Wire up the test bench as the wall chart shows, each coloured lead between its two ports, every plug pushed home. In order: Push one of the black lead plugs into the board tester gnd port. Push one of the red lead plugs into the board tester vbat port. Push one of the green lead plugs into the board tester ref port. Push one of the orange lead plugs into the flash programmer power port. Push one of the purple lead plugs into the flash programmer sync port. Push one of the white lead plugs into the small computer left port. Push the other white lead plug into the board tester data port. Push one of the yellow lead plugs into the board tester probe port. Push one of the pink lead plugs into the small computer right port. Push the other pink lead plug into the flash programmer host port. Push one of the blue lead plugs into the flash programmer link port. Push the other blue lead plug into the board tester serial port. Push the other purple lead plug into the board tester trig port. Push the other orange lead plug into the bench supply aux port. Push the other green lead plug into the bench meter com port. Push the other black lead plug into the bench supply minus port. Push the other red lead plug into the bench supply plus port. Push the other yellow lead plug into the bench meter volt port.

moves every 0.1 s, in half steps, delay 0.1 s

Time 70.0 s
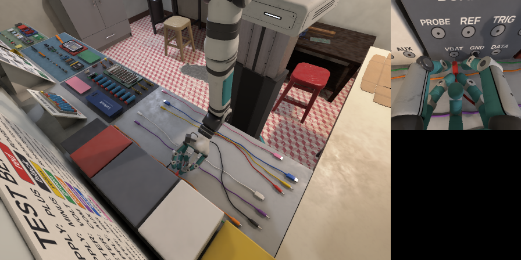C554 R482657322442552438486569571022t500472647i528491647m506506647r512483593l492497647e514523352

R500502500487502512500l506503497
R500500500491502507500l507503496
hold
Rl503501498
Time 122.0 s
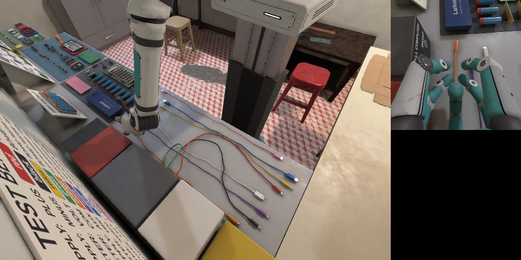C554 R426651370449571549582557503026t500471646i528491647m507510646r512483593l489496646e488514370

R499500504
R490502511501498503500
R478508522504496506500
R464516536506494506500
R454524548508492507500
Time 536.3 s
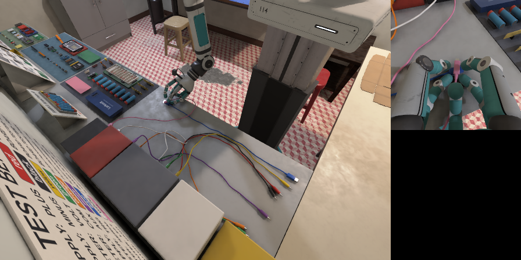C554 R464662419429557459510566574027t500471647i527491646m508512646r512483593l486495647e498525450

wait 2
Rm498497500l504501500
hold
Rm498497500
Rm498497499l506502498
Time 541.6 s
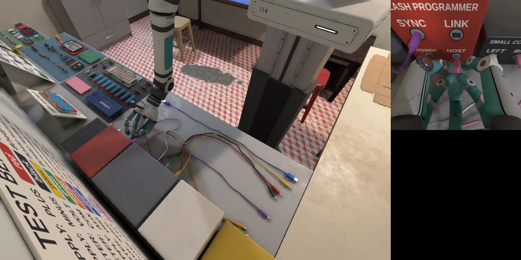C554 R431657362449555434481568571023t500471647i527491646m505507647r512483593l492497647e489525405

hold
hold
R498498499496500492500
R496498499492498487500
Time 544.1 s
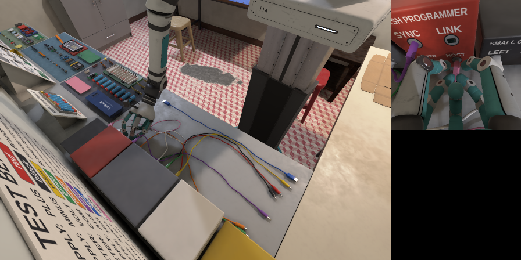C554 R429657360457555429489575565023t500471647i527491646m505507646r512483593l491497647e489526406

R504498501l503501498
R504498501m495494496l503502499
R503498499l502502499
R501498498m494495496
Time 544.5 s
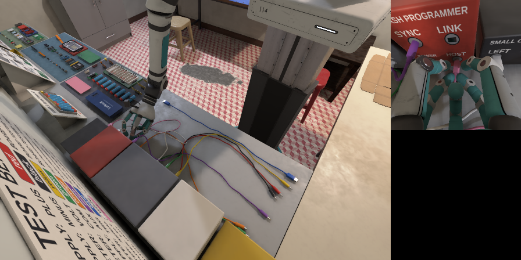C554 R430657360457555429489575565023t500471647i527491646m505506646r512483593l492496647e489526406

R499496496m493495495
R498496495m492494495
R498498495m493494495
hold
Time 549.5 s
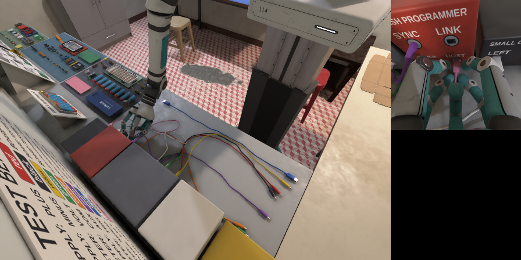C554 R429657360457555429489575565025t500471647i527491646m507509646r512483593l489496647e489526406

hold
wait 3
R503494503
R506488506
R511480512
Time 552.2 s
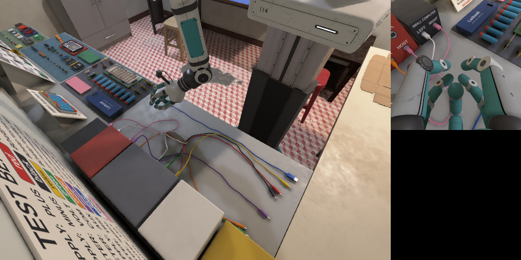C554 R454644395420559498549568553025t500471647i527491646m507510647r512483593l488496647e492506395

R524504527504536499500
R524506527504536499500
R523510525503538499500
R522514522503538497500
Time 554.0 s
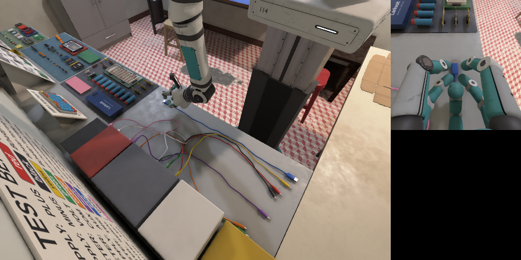C554 R466654411439561550576564513025t500471647i527491646m507510647r512483593l488496647e496514376

R496536507501496503500
R493538508501496503500
R493530508
R494518506500498500500
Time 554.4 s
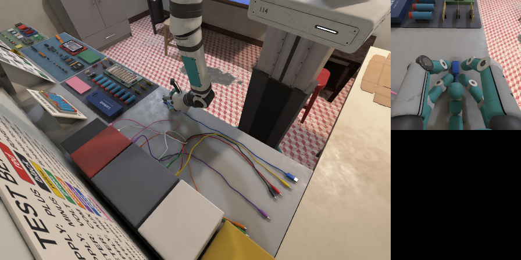C554 R465662412437560550574565516025t500471647i527491646m507510647r512483593l488496647e495522377

R497508503
R499506502
Rl500501500
Rm499502500
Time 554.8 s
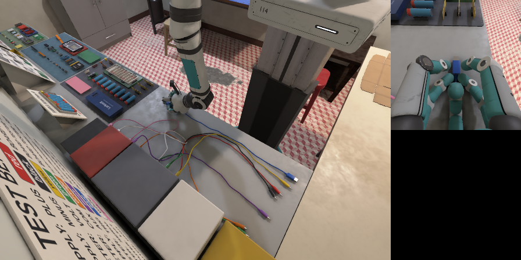C554 R464664412437560549574565517025t500471647i527491646m508508646r512483593l490495646e495525378

Rm499504501l498503501
Rm498506501l496504501
Rm493500499l502506499
Rm493500499l502506499
hold
Rm494500499l502505499
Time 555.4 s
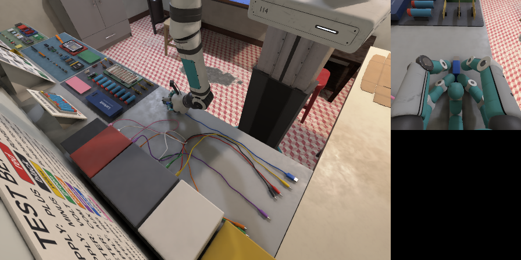C554 R464664412436560549574565517024t500471647i527491646m506508646r512483593l491497646e495525378

hold
Rm494500499l502505499
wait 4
R501496503
R501490503
R501480503m499496498l504500498
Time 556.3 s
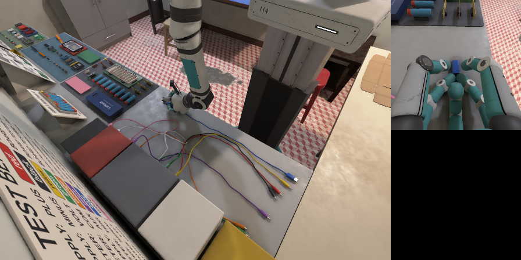C554 R464664412436560549574565517023t500471647i527491646m505508647r512483593l491498647e495525378

R502472501m499492496l507498496
R502474501m500491496l508497496
R502480501m498496498l505500498
Rm495497497l505504497
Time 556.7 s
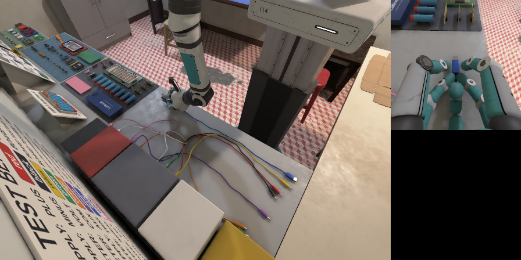C554 R464659412437560549574565517023t500471647i527491646m506505646r512483593l493496646e495520378

Rm492498497l504507498
Rm491497496l504507497
Rm491497496l505507496
Rm492496496
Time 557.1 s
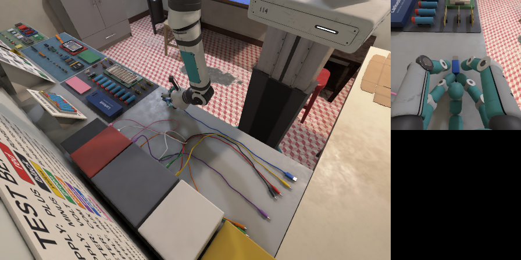C554 R464658412437560549574565517023t500471647i527491646m505507647r512483593l492498647e495519378

Rm493495496
R500498500500496500500m495494496l507503496
R498496499500492500500m497493496l508501496
R494494498499486502500
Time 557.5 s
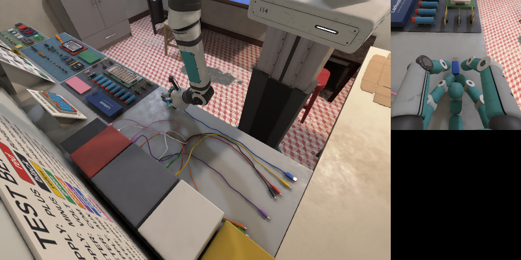C554 R464658412436560548574565518023t500471647i527491646m503508647r512483593l491499647e495519379

R489492496499480502500
R485490495500474500500m499498498l503501498
R484488492500468500500l502502498
R482488492499466502500m498499498
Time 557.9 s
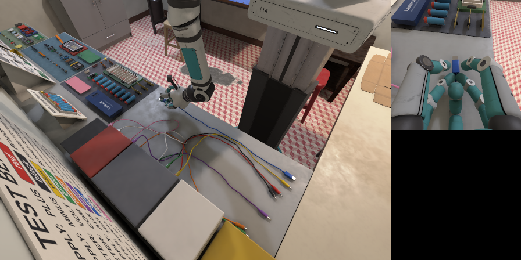C554 R461657411430560539571565528023t500471647i527491646m505506647r512483593l493497647e493518383

R482488492497464501500m497498498
R480488491497462501500l502501499
R480488491497462501500m496497498l503502498
R479486488499462502500l505503497
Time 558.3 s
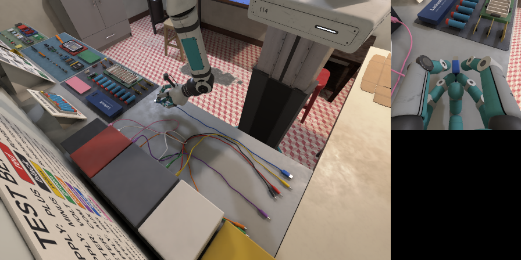C554 R457654408422559519561566545023t500471647i527491646m505507646r512483593l492497646e491517393

R480484485499462502500m496496498l504502498
R479484480497462501500m495495497l506503497
R481484476497462501500m495495496l507504496
R480482472497462501500
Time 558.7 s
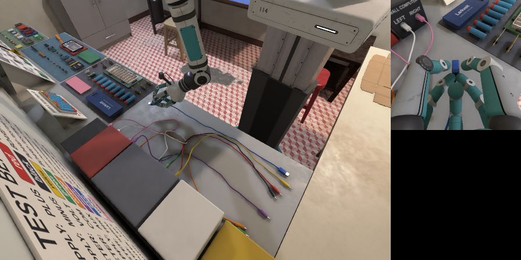C554 R452652404419559497546566559023t500471647i527491646m505506647r512483593l492497647e489514405

R480482466497462501500m495496496
R481482464497462501500l506505496
R479480463498462499500m494495496
R477480462498462499500
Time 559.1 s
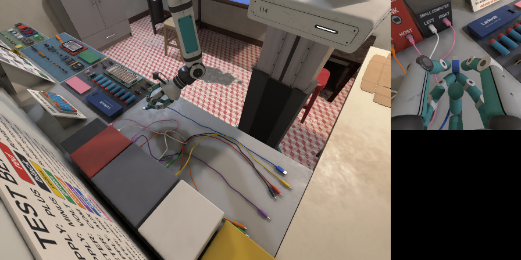C554 R448648396423558474527567569023t500471647i527491646m505506647r512483593l493497647e490510412

R478482461498462499500l506505496
R477482456499466502500m494495496
R477482450499468502500
R476486441498470499500
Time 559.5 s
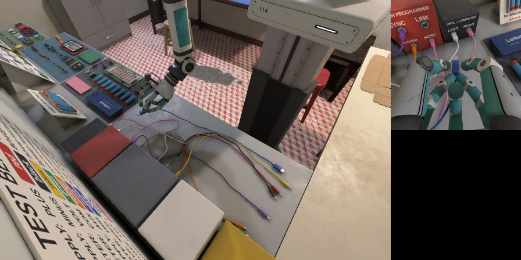C554 R443645387432558454508568573023t500471647i527491646m504507647r512483593l492498647e490507415

R471488437498474499500
R471490435498478499500
R474492440500484500500
R479496450500488500500
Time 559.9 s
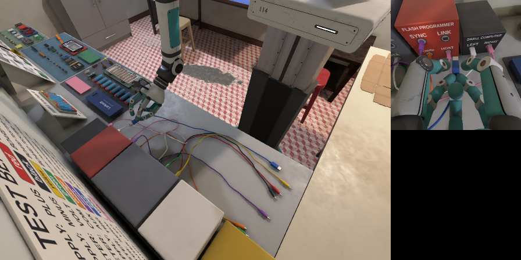C554 R437643373443558442494568573023t500471647i527491646m504507647r512483593l492498647e490506410

R483496463500492500500
R489496475500494500500
R493496485
hold
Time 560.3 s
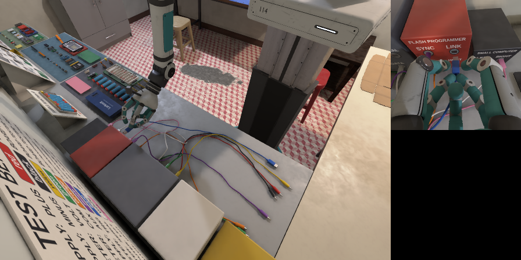C554 R433642364447558438489568573023t500471647i527491646m504507647r512483593l492498647e490507404

hold
hold
hold
R499498497
R498498495
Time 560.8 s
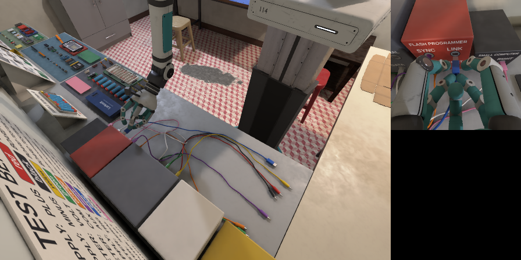C554 R432642363447558438489568573023t500471647i527491646m504507647r512483593l492498647e490507404

R496498494
R496498494
R496498492
R498498493
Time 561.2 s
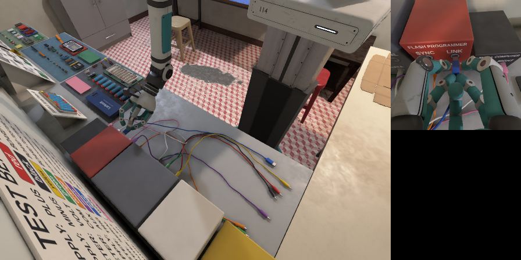C554 R431642362447558438489568572023t500471647i527491646m504507647r512483593l492498647e490507403

R499498496
R499498497
R499498497
hold
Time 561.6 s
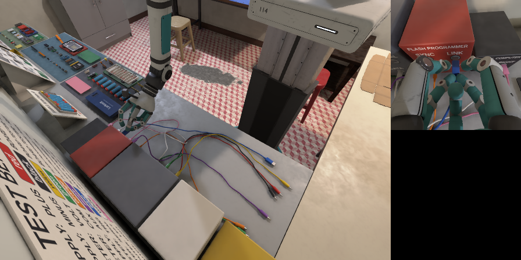C554 R431642361447558438489568573023t500471647i527491646m504507647r512483593l492498647e490508402

Rm500496498l504499498
Rm501495497l505498497
Rm501494497l506498497
R497498497499496502500m499493496l506499496
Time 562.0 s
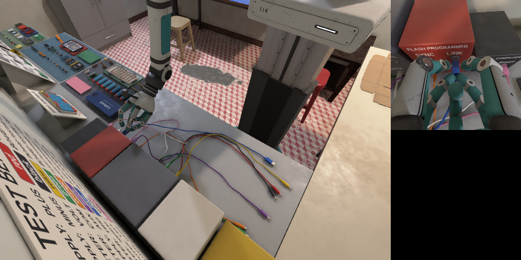C554 R431642361447558438489568573023t500471647i527491646m505507647r512483593l492497647e490508402

R493498496499492502500m497494496l507501496
R490496492m496495497l506504496
R489494488
R492494487m496499499
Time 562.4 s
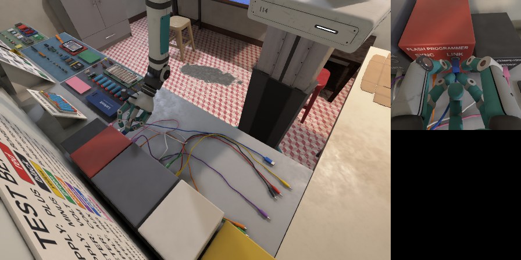C554 R430642360449558436487568572023t500471647i527491646m507506646r512483593l493496646e490508403

R490492486m498498499l507502496
R488492485m498496498l506500497
R488492485m499494497l507498497
R486494485497498501500m500493497l507496497
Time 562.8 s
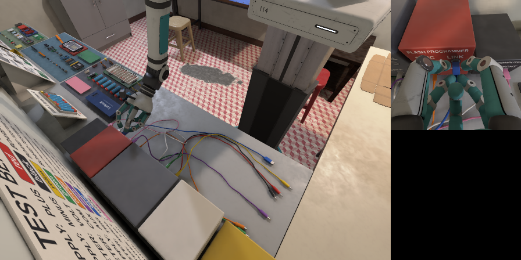C554 R429642359449558436487568572025t500471647i527491646m505510647r512483593l491500646e490508402

R487496483
hold
R491496489l504498498
R496498494
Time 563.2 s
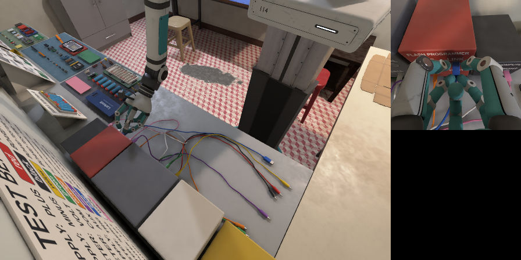C554 R428642358450558436487568572024t500471647i527491646m505510647r512483593l490499646e490508401

R499498497
R503500503
R506500506m500496498l504499498
R507498504
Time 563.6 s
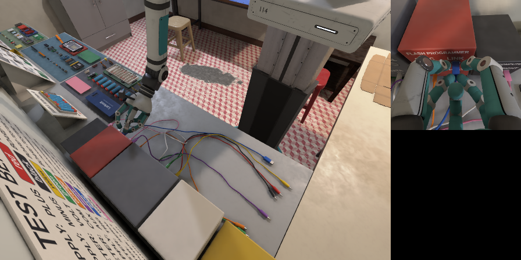C554 R429642359450558436486568572023t500471647i527491646m505507646r512483593l491497646e490509402

hold
hold
hold
hold
hold
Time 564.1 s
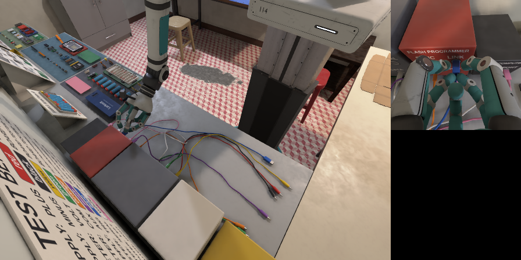C554 R429642359450557435486568572023t500471647i527491646m506506646r512483593l493496645e490509402

Rm501504501l495500501
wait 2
Rl498500501
R502498501
hold
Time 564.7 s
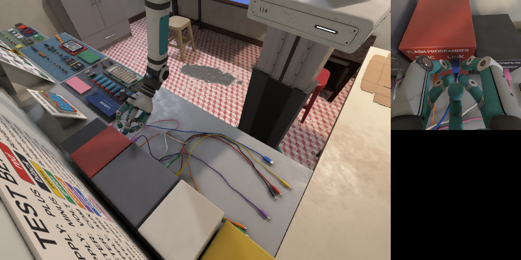C554 R429642359450557435486568572025t500471647i527491646m507510647r512483593l488496647e490509403

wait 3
R503494503
R506488506
R513482511
R522476516501500503500
R535472522501498503500
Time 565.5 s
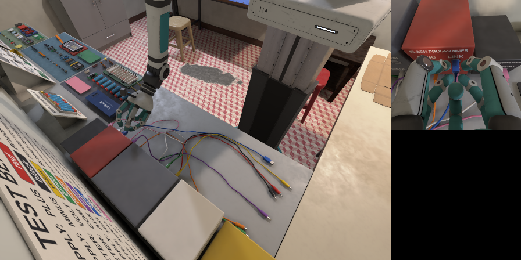C554 R430640360450557435486568572025t500471647i527491646m507510647r512483593l488496647e490507403

R548470525502496501500
R566472525504490501500
R576476524503482503500
R589482518502476501500
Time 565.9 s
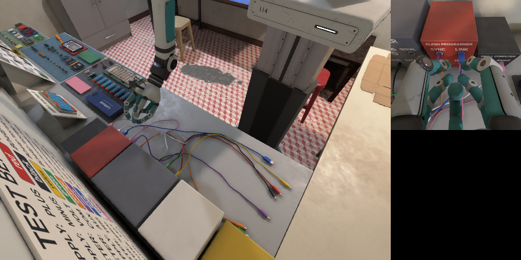C554 R440635366451558435483567572025t500471647i527491646m507510647r512483593l488496646e492499407

R595486512502470501500
R601492503502466501500
R602498497503464499500
R603504491503462499500
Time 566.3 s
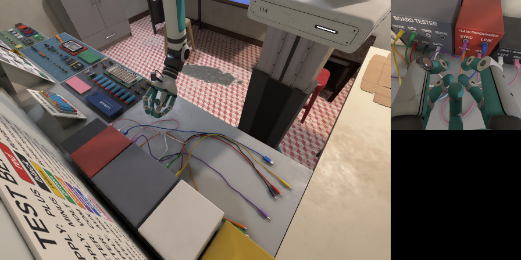C554 R460632368464559427467565569025t500471647i527491646m507510647r512483593l488496646e493494414

R603506484503460499500
R601510477501460498500
R600512473501462498500
R601514471503462499500
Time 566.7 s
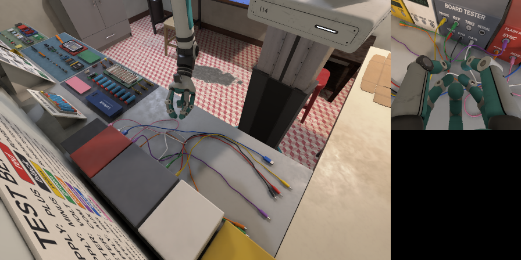C554 R482633365486560421450564558025t500471647i527491646m507510647r512483593l488496646e493494415

R601514471504462499500
R599514471502462501500
R600514469502462501500
R600514469503462499500
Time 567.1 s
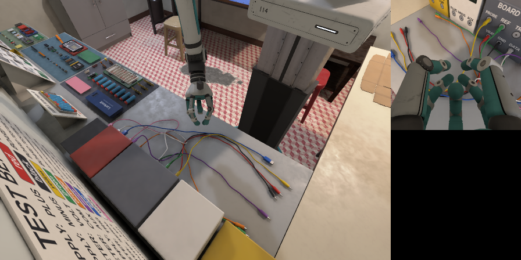C554 R504636359508562422436563543025t500471647i527491646m507510647r512483593l488496646e492496408

R600514469503462499500
R597518470502462501500
R596522467502462501500
R592528466504464501500
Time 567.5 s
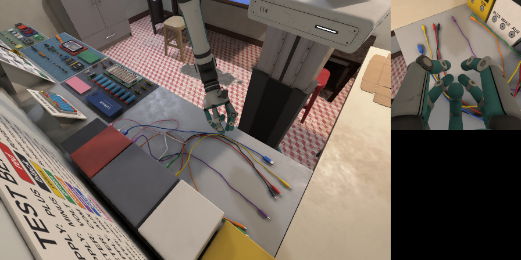C554 R526640353529563428426562525025t500471647i527491646m507510647r512483593l488496646e493500395

R591532463504464501500
R586534464501466503500
R581536467499472502500
R567532470500480500500
